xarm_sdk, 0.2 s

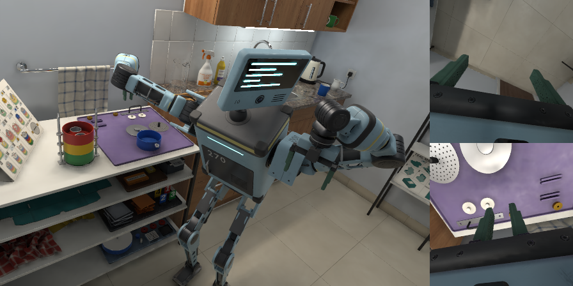R -37 -750 167, 1 0 -100, 96 -29 1, 27. L 305 342 425, 0 0 -100, 0 100 0, 110. Base. Camera 1134 427 921, -78 -38 -50, -53 82 20
right.set_servo_cartesian([-37.0, -749.8, 166.9, 179.5, -0.1, 73.2])
right.set_gripper_position(211)
left.set_servo_cartesian([304.7, 341.6, 424.9, -179.9, -0.1, 180.0])
left.set_gripper_position(850)
base.move(0.0, 0.0, 0.0)

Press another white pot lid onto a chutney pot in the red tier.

right.set_servo_cartesian([-83.9, -767.8, 148.5, 179.7, 0.3, 73.2])
left.set_servo_cartesian([304.7, 341.5, 425.4, -180.0, -0.1, 180.0])
base.move(-0.1, 0.2, 0.0)
